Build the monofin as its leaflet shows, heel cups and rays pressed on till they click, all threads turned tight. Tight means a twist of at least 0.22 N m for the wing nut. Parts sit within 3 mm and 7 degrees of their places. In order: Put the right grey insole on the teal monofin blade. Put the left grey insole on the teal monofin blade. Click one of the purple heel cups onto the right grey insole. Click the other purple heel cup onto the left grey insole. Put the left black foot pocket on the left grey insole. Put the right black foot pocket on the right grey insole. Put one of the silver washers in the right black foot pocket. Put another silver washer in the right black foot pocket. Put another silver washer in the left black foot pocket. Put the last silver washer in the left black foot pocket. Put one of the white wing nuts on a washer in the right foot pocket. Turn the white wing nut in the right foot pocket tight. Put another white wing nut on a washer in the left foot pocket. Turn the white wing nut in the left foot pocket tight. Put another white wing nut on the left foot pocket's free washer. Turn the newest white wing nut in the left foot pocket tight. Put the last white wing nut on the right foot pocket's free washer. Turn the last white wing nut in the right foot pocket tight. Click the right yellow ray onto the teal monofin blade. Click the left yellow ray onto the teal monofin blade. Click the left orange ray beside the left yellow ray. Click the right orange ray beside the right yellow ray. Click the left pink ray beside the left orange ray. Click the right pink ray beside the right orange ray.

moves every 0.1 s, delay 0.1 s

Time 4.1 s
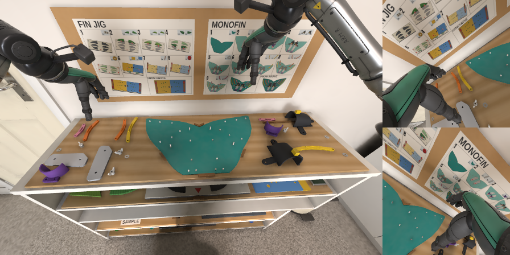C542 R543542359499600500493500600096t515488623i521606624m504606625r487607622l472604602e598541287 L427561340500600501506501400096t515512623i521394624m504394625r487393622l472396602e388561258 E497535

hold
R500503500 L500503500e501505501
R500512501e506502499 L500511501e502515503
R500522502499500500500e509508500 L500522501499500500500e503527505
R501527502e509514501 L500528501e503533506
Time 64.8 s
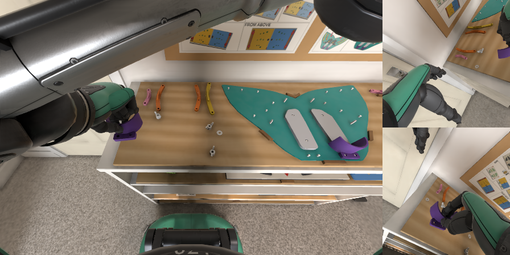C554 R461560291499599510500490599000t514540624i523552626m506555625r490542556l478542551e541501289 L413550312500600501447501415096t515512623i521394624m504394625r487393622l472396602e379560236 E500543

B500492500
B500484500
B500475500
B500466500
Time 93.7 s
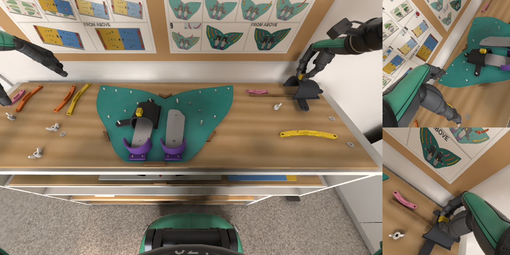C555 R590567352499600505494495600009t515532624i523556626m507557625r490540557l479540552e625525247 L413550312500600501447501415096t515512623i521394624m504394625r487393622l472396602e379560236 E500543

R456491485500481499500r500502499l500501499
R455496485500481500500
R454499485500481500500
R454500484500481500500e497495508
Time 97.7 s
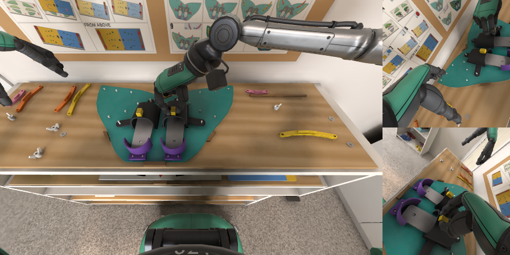C555 R485573314494600502400494502009t515533624i524556626m507557626r490543556l478541551e591525287 L413550312500600501447501415096t515512623i521394624m504394625r487393622l472396602e379560236 E500543

R500505500
R500504499
R501503499
hold
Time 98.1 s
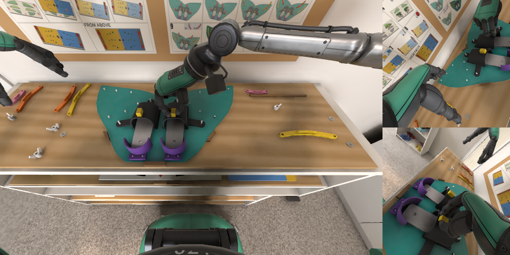C555 R485575315494600502400494502009t515533624i524556626m507557626r490543556l478541551e591526287 L413550312500600501447501415096t515512623i521394624m504394625r487393622l472396602e379560236 E500543

R500500500
hold
hold
hold
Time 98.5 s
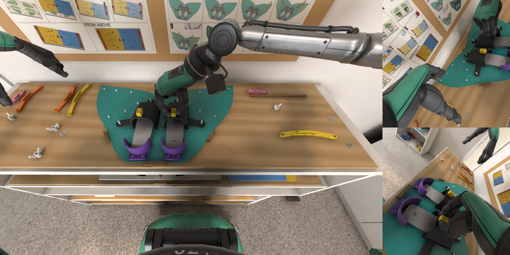C555 R485575315494600502400494502009t515533624i524556626m507557626r490543556l478541551e591526287 L413550312500600501447501415096t515512623i521394624m504394625r487393622l472396602e379560236 E500543

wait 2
Rt501510497i499495499m499495498
Rt500501500i500499500m500499500
Rt500499500i500501500m500501500
Rt500499500i500502500m500502500
Rt500498500i500502500m500502500
Rt500498500i500503500m500503500
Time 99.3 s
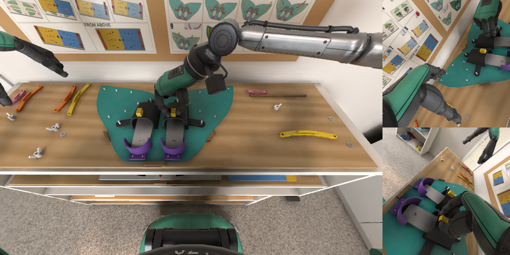C555 R485575315495600502400494502013t515530625i524558626m507559626r490543556l478541551e591526287 L413550312500600501447501415096t515512623i521394624m504394625r487393622l472396602e379560236 E500543

Rt500494499i500510499m500508499r500499502l500499501
Rt500496500r500500504l500498505
Rt500498500i500506500r500499504l500499504
Rt500501500i500501500r500498507l501499506
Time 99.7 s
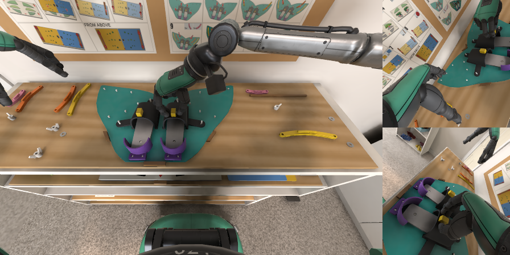C555 R485575315495600502400494502025t515526624i524567625m507566625r490542559l478540553e591526287 L413550312500600501447501415096t515512623i521394624m504394625r487393622l472396602e379560236 E500543

R501495500m499500500r500498505
R501487500r500499504l501499504
R502478500r500500502l500500502
R506470500
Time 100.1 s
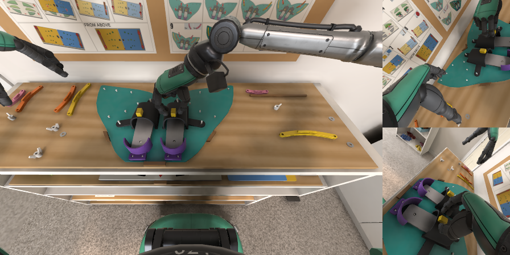C555 R486572315495600502400494502024t515527624i524567625m506567625r490541565l479539558e592524286 L413550312500600501447501415096t515512623i521394624m504394625r487393622l472396602e379560236 E500543

R516468501499503499500l500500501
R532471502499508499500e523487483
R545479503499512499500e532490475
R552489502499513498500e536496470
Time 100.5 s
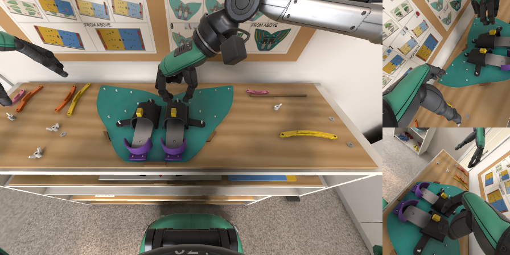C555 R495560315496600502401495509024t515527624i524567625m506566625r490541566l479539560e601520280 L413550312500600501447501415096t515512623i521394624m504394625r487393622l472396602e380560236 E500543

R553496502499513498500e535499467
R554500503498513498500
R552501503498513498500
R549504502498512498500
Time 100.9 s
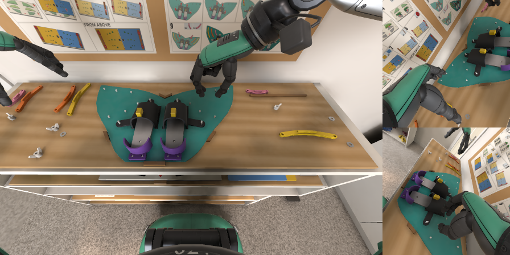C555 R516558317497600501404497528024t515527624i524567625m506566625r490541566l479539560e614521266 L413550312500600501447501415096t515512623i521394624m504394625r487393622l472396602e379560236 E500543

R542507502499509498500
R531510502499506499500
R518510501499503499500
R507506500
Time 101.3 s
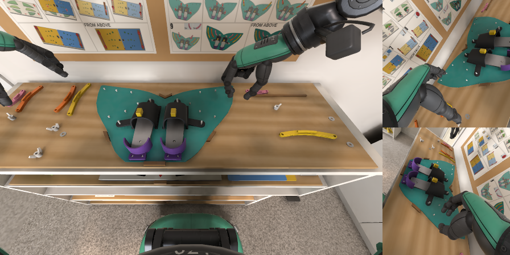C555 R532561318499600499408499539024t515527624i524567625m506566625r490541566l479539560e620524257 L413550312500600501447501415096t515512623i521394624m504394625r487393622l472396602e379560236 E500543

R502502500500501499500
R500500500
hold
hold
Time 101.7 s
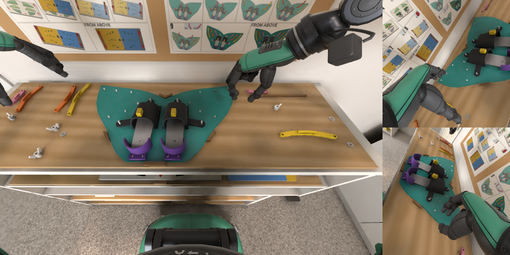C555 R533562318500600499408500540024t515527624i524567625m506566625r490541566l479539560e620524257 L413550312500600501447501415096t515512623i521394624m504394625r487393622l472396602e379560236 E500543

Rt501499500i500501500
Rt500492502i499510502m500492495
Rt500478502i497524502m499480479
Rt500467500i494532500m500477462
Rt500469497i494529496m500486458
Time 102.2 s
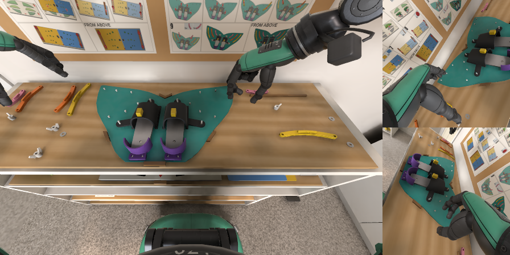C555 R533562318500600499408500540045t515508626i521589628m505547604r490541566l479539560e620524257 L413550312500600501447501415096t515512623i521394624m504394625r487393622l472396602e379560236 E500543

Ri494517496m501496473
Rt500491498m501499489
Rm500500495
hold
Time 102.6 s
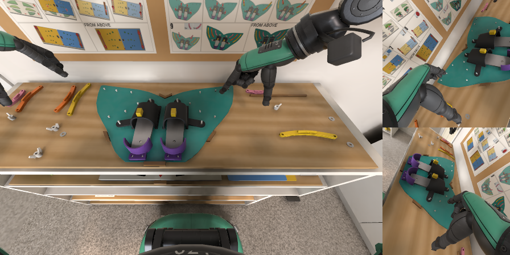C555 R533562318500600499408500540071t515488623i515605624m506542577r490541566l479539560e620524257 L413550312500600501447501415096t515512623i521394624m504394625r487393622l472396602e379560236 E500543

hold
R509501500500503500500t500505501i500494501m500501499
R520503501500507500500t500510501i500489501
R532506502500512500500t500514501i500488501
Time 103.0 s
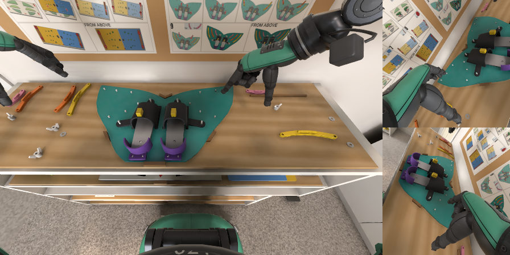C555 R537563318500600499410500544063t515493624i515599626m506544574r490541566l479539560e622525254 L413550312500600501447501415096t515512623i521394624m504394625r487393622l472396602e379560236 E500543

R539508502500514500500t500513497i500492499
R543508502500516500500t500512492i500491491
R543508502500516500500t501513483i500488484
R542507503500516500500t501510485i501489483
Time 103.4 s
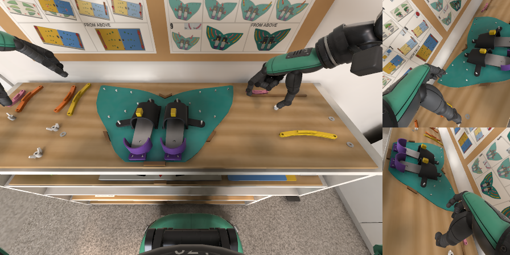C555 R553566319499600499422500562038t516510617i515583618m506544574r490541566l479539560e626528241 L413550312500600501447501415096t515512623i521394624m504394625r487393622l472396602e379560236 E500543

R542508503500516500500t501510490i501490490
R543508503500516499500t500511496i501490496
R543508502500516499500t500502499i500499499
R543508502500516499500t500505498i501496498m500500498r500500499l500500498
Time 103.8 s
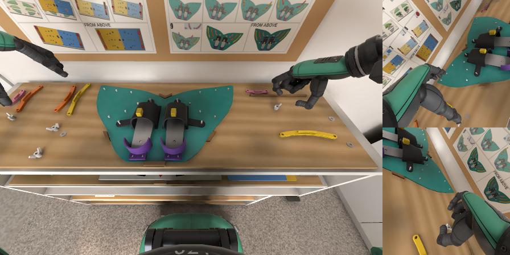C555 R570570321499600500438500578021t516522607i517572607m506544574r490541566l479539560e628530230 L413550312500600501447501415096t515512623i521394624m504394625r487393622l472396602e379560236 E500543

R543508503500516500500t500501500i500497500m500500501r500500501l501500500
R542508503500516500500m500500501
R542508503500516499500t500501500r500500501l500500501e501504483
R542508502500516499500i500499500e500506485
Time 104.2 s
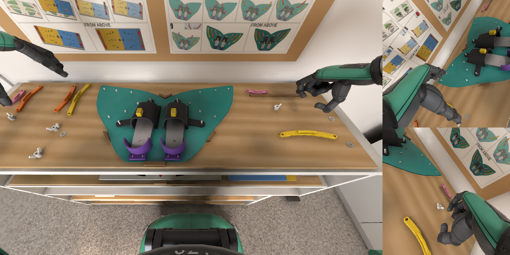C555 R588573322499600500457500590018t516523606i517569608m506544574r490541566l479539560e629530222 L413549312500600501447501415096t515512623i521394624m504394625r487393622l472396602e379560236 E500543

R543508502500517500500t501505498i501495498m500500497r500500497l500500498
R543508503500516500500t500499500i500499500m501500500r500499500l501500500
R542509503500516499500t501503500i501496499m500500499r500500499l500500499
R540513502500516499500t500499501i499502501m500500502r500500501l500500501
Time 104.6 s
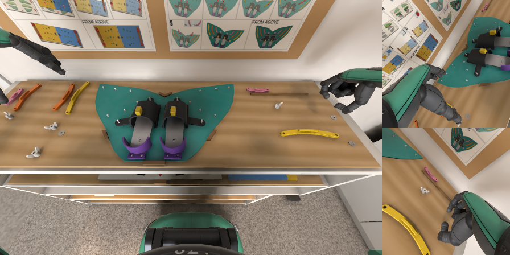C555 R605575323498600500479500598015t517525606i517567607m507544573r490540565l479539559e629530217 L413548311500600501447501415096t515512623i521394624m504394625r487393622l472396602e379559236 E500543

R537518502500516499500
R531524502500513499500m500500501
R524528501500510499500
R514526501
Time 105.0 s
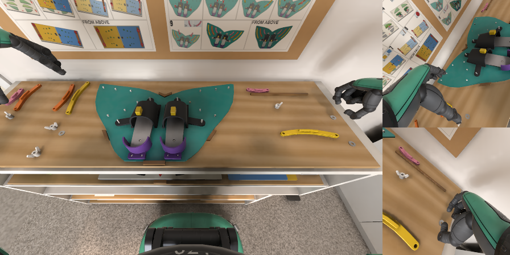C555 R618585324499600500498500600016t517525606i517568607m506544574r490540566l479539559e628530216 L413549311500600501447501415096t515512623i521394624m504394625r487393622l472396602e379559236 E500543

R507522500
R502512500
hold
R499500500
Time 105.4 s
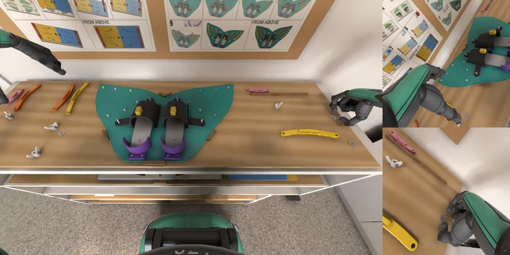C555 R620591324499600500499500600016t517525606i517568607m506544574r490540566l479539559e629530216 L413549311500600501447501415096t515512623i521394624m504394625r487393622l472396602e379559236 E500543

hold
hold
R500502500
R501504500501501500500
R501506501
